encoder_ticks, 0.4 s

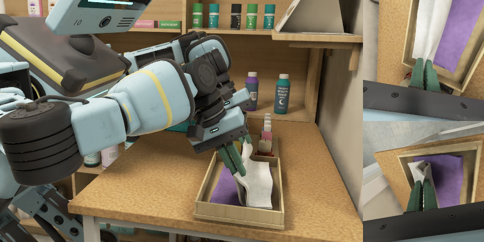R joints 129 47 -82 110 -106 83 -27, 590 -198 98, 46 8 -88, -89 0 -46, 4. L joints 142 17 -99 96 -102 74 -9, 594 5 98, 48 -10 -87, -88 0 -48, 4. Torso joints 274. Base. Camera 620 -892 397, -20 94 -27, 98 22 2
3515,2580,1116,3301,837,2987,1739,4,3666,2236,924,3140,891,2889,1945,4,274,0,0,2048

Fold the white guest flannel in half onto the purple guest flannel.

3482,2616,1102,3394,767,2966,1802,1,3653,2249,899,3229,814,2882,2038,1,274,0,0,2048
